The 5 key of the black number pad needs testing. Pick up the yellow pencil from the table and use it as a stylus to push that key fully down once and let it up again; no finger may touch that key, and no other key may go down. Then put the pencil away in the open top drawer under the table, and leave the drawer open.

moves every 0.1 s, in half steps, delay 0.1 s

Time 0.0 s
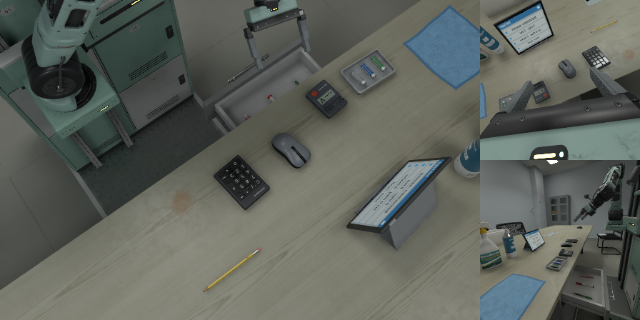C569 R513759412528566430409495460110e430674426

hold
R495504479500502500500
R490512444500506500500
R485520408500514500500
R478526386501526498500
R477530379499538497500
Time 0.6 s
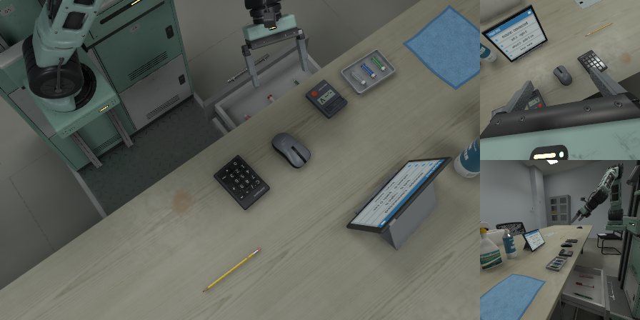C569 R511762399523566428406496466110e430674423

R474532380499546497500
R474532380498550499500
R474532382498552499460
R476534387499550497460
R476536387499550497460
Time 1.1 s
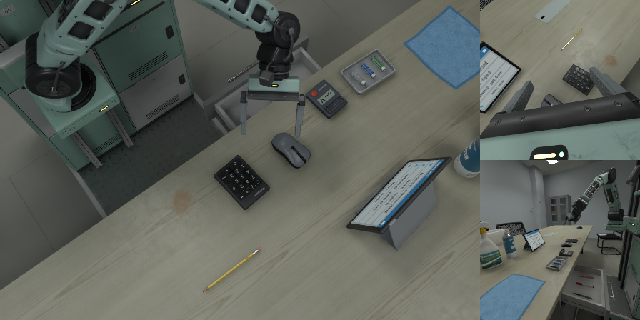C569 R504771367492565425400497509110e440679415

R476536387498550499500
R476538387498552499460
R477542390498550499472
R476544392498550499500
R475546395498548499500
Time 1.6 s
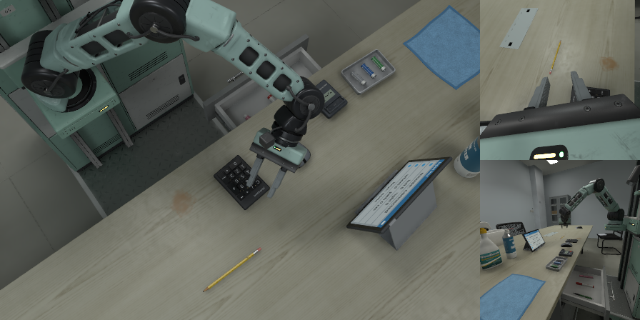C569 R497783335456564437417498556042e457697397

R475550395496546499500
R476556398498540499500
R479558408498528499500
R479556427498516499500
R479554449
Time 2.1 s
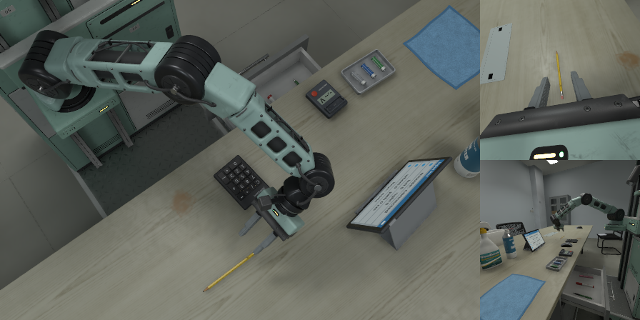C569 R492796311439564452438500578042e464715380

R484538470
R492516488
hold
hold
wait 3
R499496502
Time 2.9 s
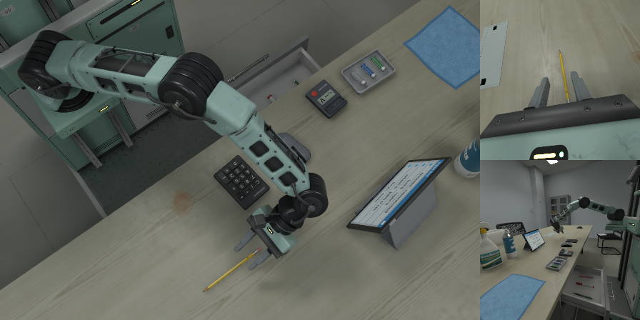C569 R489803306439564453439500579042e465721375

hold
hold
hold
R480514492501500498484
R459532479501502498500
R451546472
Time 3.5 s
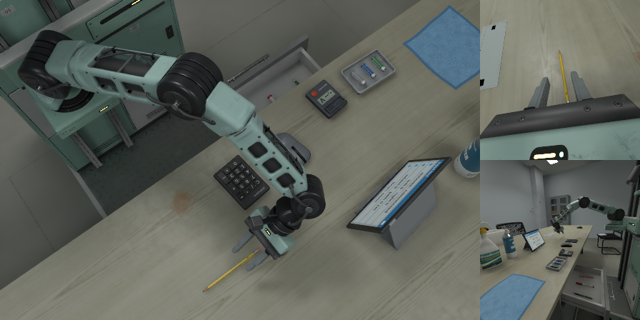C569 R487805304439564453439500579042e465721374

R456550474
R469542481500500500500
R481530488
R491518496
R496512500
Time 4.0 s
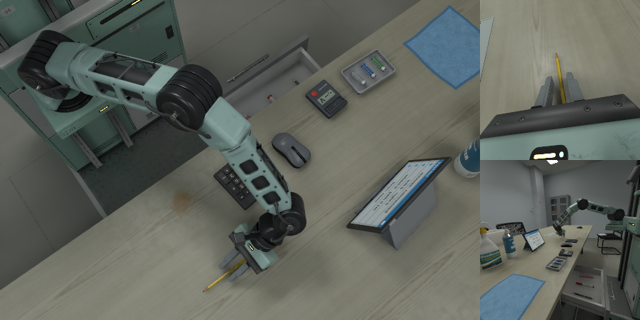C569 R479816299439564454440500580026e464724370

hold
hold
R499498502500500500474
hold
hold
hold
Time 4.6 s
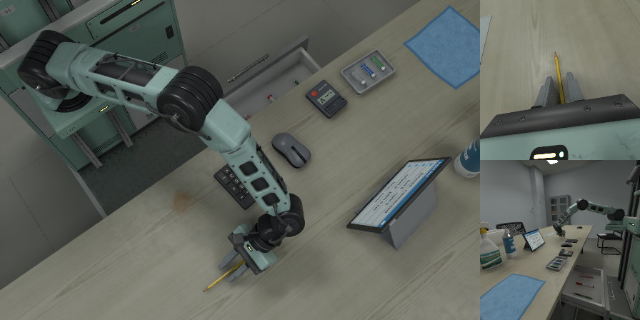C569 R478817299439564454440500580018e464725370

hold
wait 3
R499478502
R500458506499500497500
R501444513493498486500
R503440520487496473500
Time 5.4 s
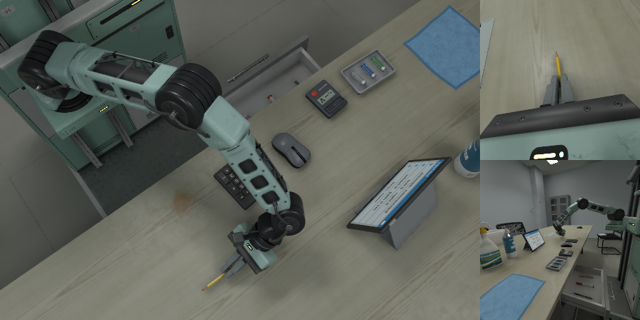C569 R478813299439565454440500580006e464722370

R507444526486494460500
R508454529487492452500
R508464533491494447500
R509468538496496445500
R510470545501500442500
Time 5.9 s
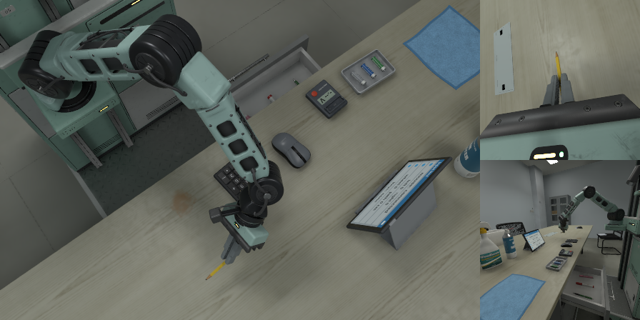C569 R480801306467576443441531575006e454698382

R508472550507502445500
R508472557511502444500
R510474562515502446500
R508474566521504448500
R509476570524506449500
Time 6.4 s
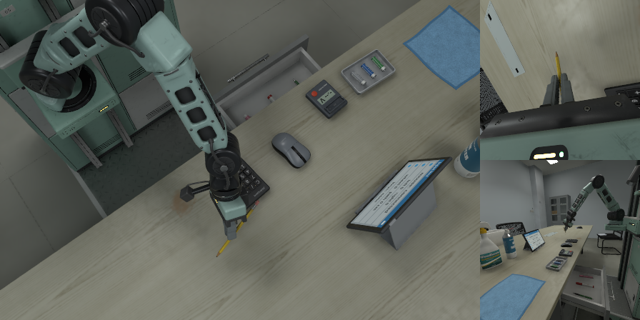C569 R483794319508585449464551578006e439680391

R509478570526506450500
R506482571528504451500
R505484569532502452500
R506486567537502455500
R507490565541500460500e441490436
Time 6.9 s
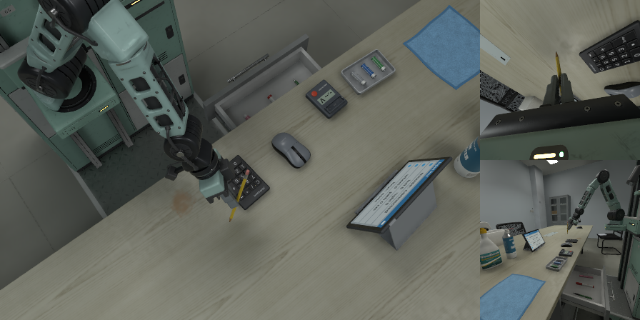C569 R485789337545583468489541591006e422670389

R506494567544498466500e458500443
R504504571543496472500
R502512570541494478500
R500526560529496486500
R499534547516498493500
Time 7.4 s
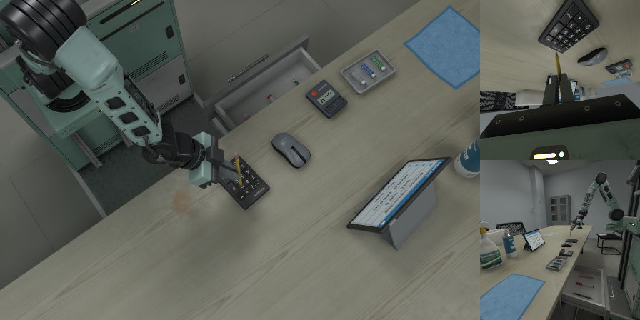C569 R486788355568573498496507600006e413669375

R500524526
R501508509
R499500502
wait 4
R499500502
hold
hold
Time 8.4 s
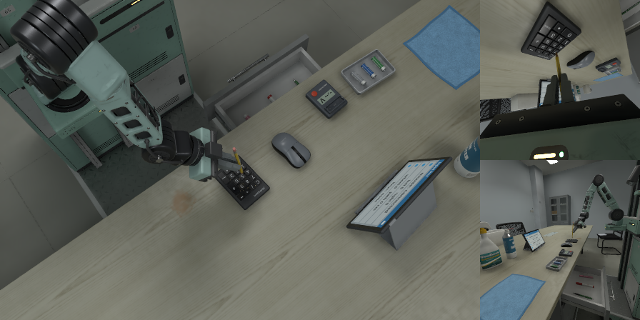C569 R486793361570571503495500600006e417672372

hold
R500510500
R500520500
R502524501
R502520501
R500516500
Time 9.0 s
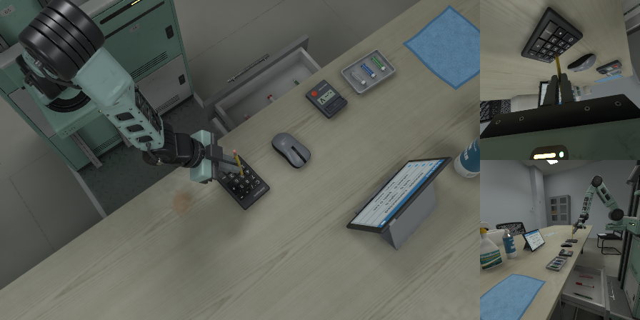C569 R486797360571571503495500600006e420675370

R499512502
R499508502
hold
hold
R501486509
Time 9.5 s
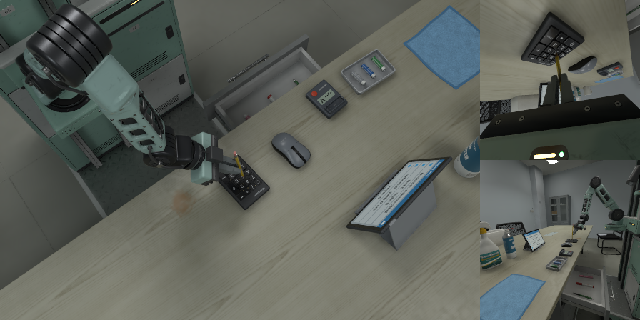C569 R486799360571570503495500600006e422676369

R505468519504502501500
R516456545510512502500
R527458569519526501500
R531468583533546498500
R533482584545564496500
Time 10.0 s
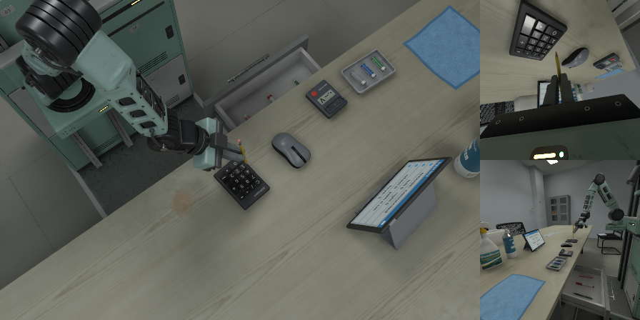C569 R490791371571571501508490599006e419670381

R530492581552574495500
R529496574552574493500
R527500569553574491500
R527502567554576489500
R525504566553576486500
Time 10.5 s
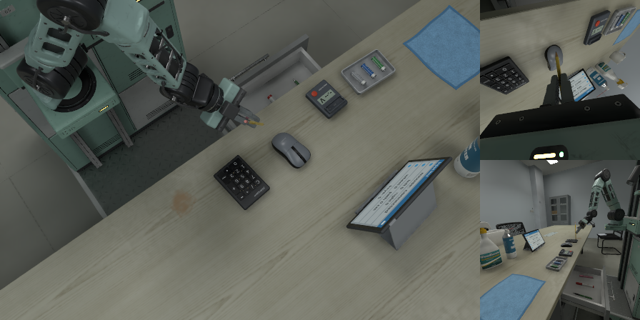C569 R498790389571569488558452566006e424670392

R525504568552574484500
R525506566550574481500
R525508568551576479500
R525510568552574478500
R525510568551574475500e543530538
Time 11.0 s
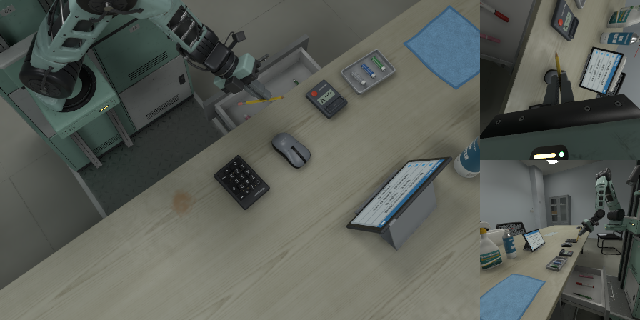C569 R505791406569567473568427490006e434675402

R523512567550574472500
R523512567546572471500
R523514567547572469500
R523516567546572466500
R524520565544574464500
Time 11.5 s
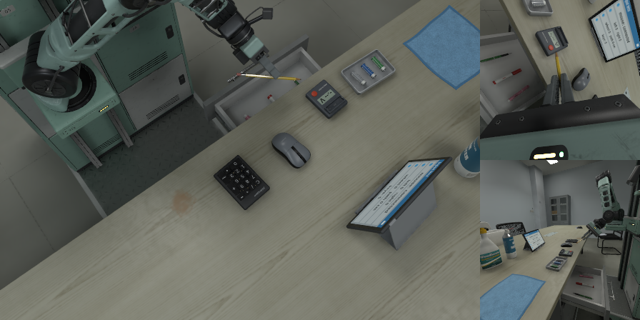C569 R511795424562566458519435426006e446684412

R524524565543574463500
R524528565541572460500
R522532565540570458500
R522546569536568458500
R525564572533562461500
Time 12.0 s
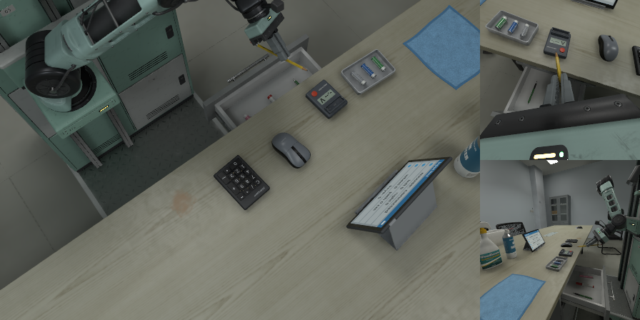C569 R518803442552565444442478421006e460704428

R524586565522542472500
R521606551511522483500
R515620532505510493500
R512622518
R509620504
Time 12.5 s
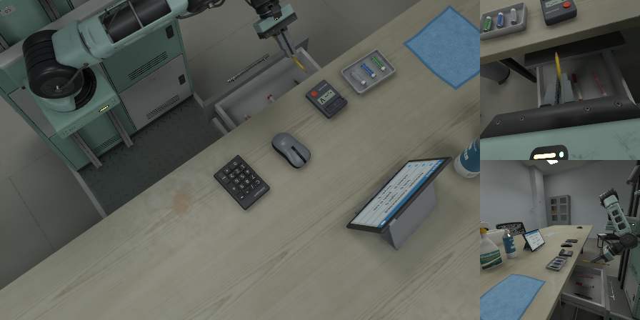C569 R523826455546564438420500440006e467727440

R508614497
R507592494
R504570495
R501540496
Re498508506
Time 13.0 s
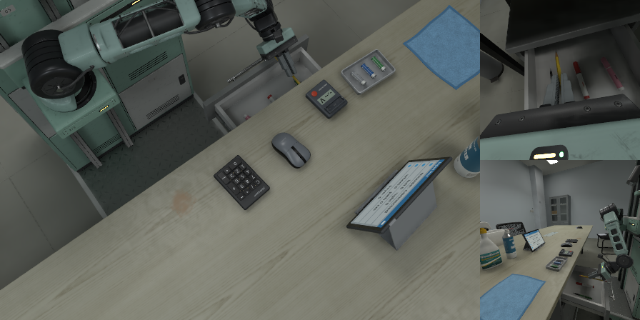C569 R525852455546564439420500440006e469749444

hold
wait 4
R498498499
hold
hold
hold
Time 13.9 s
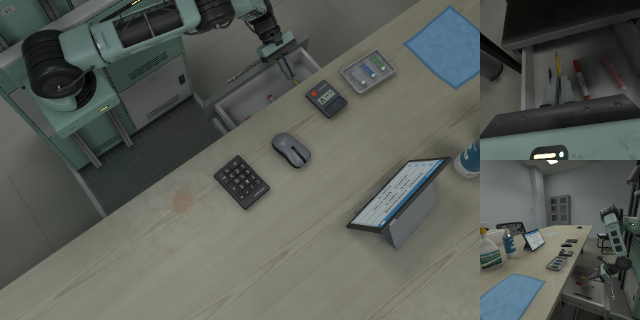C569 R525854455546564439420500440006e469750445

R513510484
R525522465
R534532453
R535538454
R537556450
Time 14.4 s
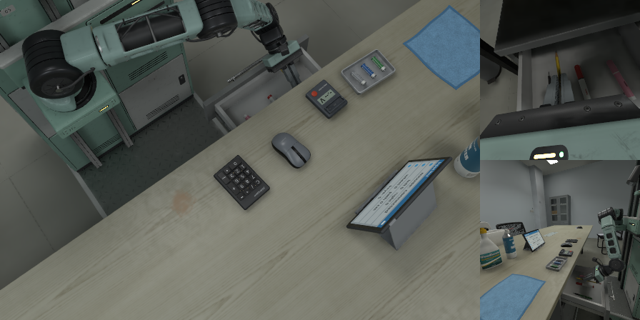C569 R531859448546564439420500440006e471754442

R538570448499500497500
R532574457
R523570470
R513558484
R506544491
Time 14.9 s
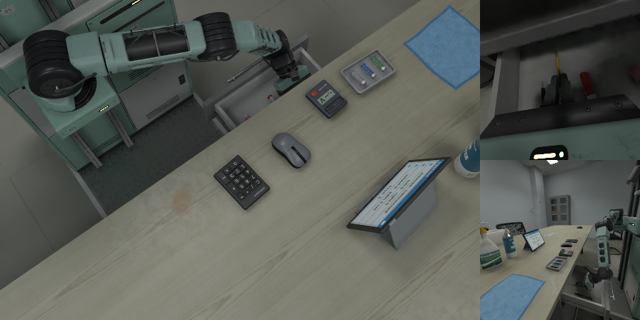C569 R539877437546564438420500440006e470772437

R503526499
R500514500
R500506500
hold
hold
R497502501500500500518
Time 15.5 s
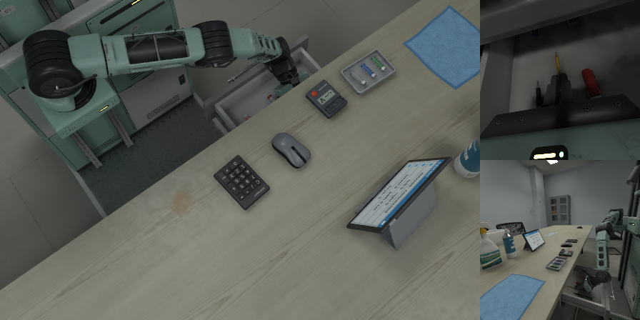C569 R540882436547564439420500440006e468780437

hold
hold
hold
R496498499
R492482503
R489462511
